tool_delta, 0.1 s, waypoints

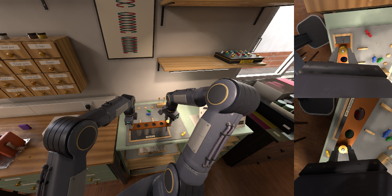R 154 588 451, 0 100 0, -60 0 80, 29. L -108 585 418, 0 100 0, 5 0 100, 29. Base. Camera 739, 0 63 77, 100 0 0

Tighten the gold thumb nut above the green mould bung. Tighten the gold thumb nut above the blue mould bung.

R500500499500500596495 L500500501500500596496 B500500500
